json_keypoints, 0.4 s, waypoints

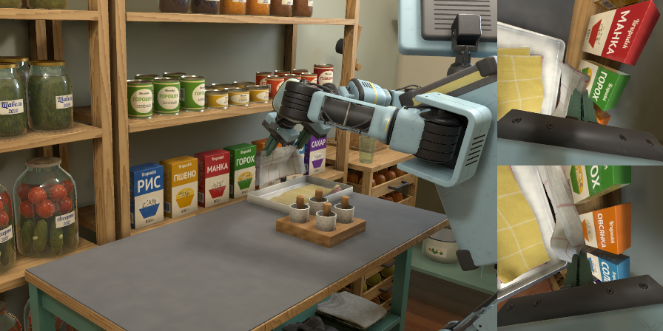R 690 -101 155, 53 1 -85, 85 1 53, 2. L 689 79 157, 53 0 -85, 85 0 53, 2. Base. Camera -456 1489 575, 63 -73 -25, -75 -66 3
{"right": {"points": [626.7, -101.3, 256.6, 680.5, -100.7, 148.7, 699.1, -100.5, 160.3]}, "left": {"points": [625.2, 78.7, 258.5, 698.4, 78.6, 162.8, 679.8, 78.6, 151.1]}, "base": [0.0, 0.0, 0.000]}

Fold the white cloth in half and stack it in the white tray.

{"right": {"points": [627.5, -104.2, 250.6, 687.6, -103.3, 146.2, 704.1, -103.1, 157.6]}, "left": {"points": [625.6, 77.0, 251.9, 704.4, 76.6, 160.6, 685.5, 76.5, 147.3]}, "base": [0.0, 0.1, 0.000]}
